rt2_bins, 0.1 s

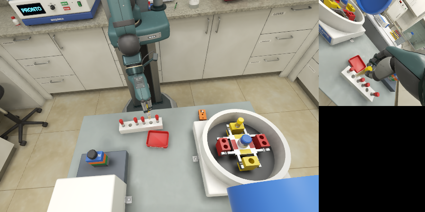R 511 30 164, 0 -2 -100, 100 7 0, 11, tips 16 34 124, 24 60 125, 6 59 125. Base. Camera 900 64 669, -60 2 -80, 15 99 -8

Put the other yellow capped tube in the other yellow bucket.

0 127 129 149 128 128 128 255 128 128 128 128 128 128 128 128 128 128 128 128
